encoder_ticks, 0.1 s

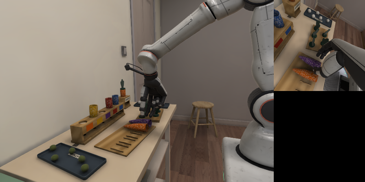R joints 4 3 118 -41 66 88, 534 -85 835, 14 29 -95, -7 -95 -31, 49, tips 22 31 177, 34 102 179, 9 101 178, -14 57 94, -30 55 84. Torso joints 356. Base. Camera 227 621 1103, 44 -88 -19, -90 -44 -4
2096,2080,3391,1577,2796,3052,49,22,31,177,34,102,179,9,101,178,-14,57,94,-30,55,84,356,0,0,2048

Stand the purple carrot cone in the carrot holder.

2092,2097,3411,1579,2754,3082,40,22,36,177,34,95,179,9,96,178,-14,57,93,-30,55,83,356,0,0,2048
